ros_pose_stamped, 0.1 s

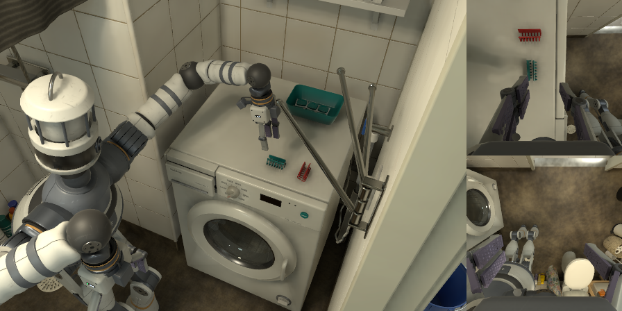R 345 -220 277, 0 0 -100, 0 -100 0, 120. L 409 433 153, 19 -1 -98, -1 -100 1, 51. Camera 713 -452 1071, -30 62 -73, 91 42 -1
right_pose: {position: {x: 0.3446, y: -0.2200, z: 0.2770}, orientation: {x: -1.000, y: 0.000, z: 0.000, w: 0.000}}
right_gripper: {position: 0.1200}
left_pose: {position: {x: 0.4089, y: 0.4334, z: 0.1531}, orientation: {x: 0.996, y: -0.004, z: 0.093, w: 0.005}}
left_gripper: {position: 0.0508}

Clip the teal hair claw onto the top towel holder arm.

right_pose: {position: {x: 0.3445, y: -0.2202, z: 0.2770}, orientation: {x: -1.000, y: 0.000, z: 0.000, w: 0.000}}
left_pose: {position: {x: 0.4178, y: 0.4497, z: 0.1211}, orientation: {x: 0.994, y: 0.000, z: 0.105, w: -0.001}}
left_gripper: {position: 0.0503}
